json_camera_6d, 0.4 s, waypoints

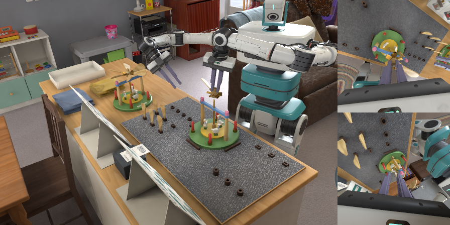R 41 -143 1471, 62 78 1, 78 -62 -2, 22. L 214 -111 1326, 0 73 68, -91 -28 30, 15. Base. Camera 889, -7 -85 -52
{"right": {"position": [0.041, -0.143, 1.471], "rotation": [0.009, -0.017, 1.000, 0.784, -0.620, -0.017], "gripper": 0.022}, "left": {"position": [0.214, -0.111, 1.326], "rotation": [-0.411, 0.617, -0.671, -0.911, -0.282, 0.300], "gripper": 0.015}, "base": [0.000, 0.000, 0.000]}

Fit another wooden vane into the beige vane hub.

{"right": {"position": [-0.004, -0.099, 1.517], "rotation": [-0.330, -0.201, 0.922, 0.863, -0.461, 0.208], "gripper": 0.022}, "left": {"position": [0.213, -0.111, 1.326], "rotation": [-0.754, 0.454, -0.475, -0.656, -0.477, 0.585], "gripper": 0.000}, "base": [0.000, 0.000, 0.000]}
